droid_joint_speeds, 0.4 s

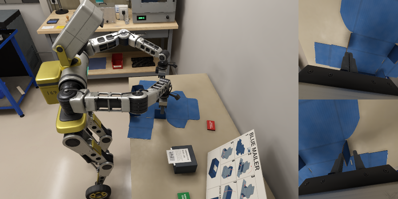R joints 92 18 -110 74 97 -72 70, 514 -84 86, -1 0 -100, -28 -96 0, 30. L joints 97 19 -114 61 108 -77 22, 557 149 128, -5 1 -100, -28 -96 0, 0. Torso joints 445. Base. Camera 276 -885 945, 14 72 -68, 98 -19 0

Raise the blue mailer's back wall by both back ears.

[-0.22, -0.09, -0.13, -0.17, -0.08, 0.23, -0.02, 1.00, 0.01, 0.01, 0.00, 0.02, 0.00, 0.00, 0.01, 0.95, -0.004, 0.000, 0.000, 0.000]
